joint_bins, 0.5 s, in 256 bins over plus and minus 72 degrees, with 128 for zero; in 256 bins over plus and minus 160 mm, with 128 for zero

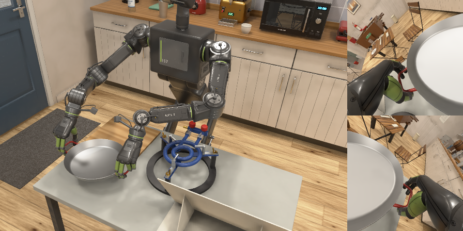R joints 53 24 -45 71 32 -67 28, 655 -190 100, 1 0 -100, 100 5 1, 47, tips 14 15 124, 23 83 125, 5 69 124, -10 41 57, -22 41 51. L joints 70 21 -78 72 39 -67 59, 639 103 100, 0 1 -100, -100 -7 0, 48, tips 15 -14 124, 23 -84 125, 6 -71 124, -10 -41 56, -22 -41 51. Torso joints 417. Base. Camera 1336 681 967, -73 -39 -56, -49 87 3

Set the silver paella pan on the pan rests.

129 123 125 161 121 98 150 83 128 128 128 128 128 128 128 128 128 127 130 127 128 128 128 132 162 133 169 139 115 129 88 128 128 128 128 128 128 128 128 128 128 128 128 128 128 128 129 128 128 128
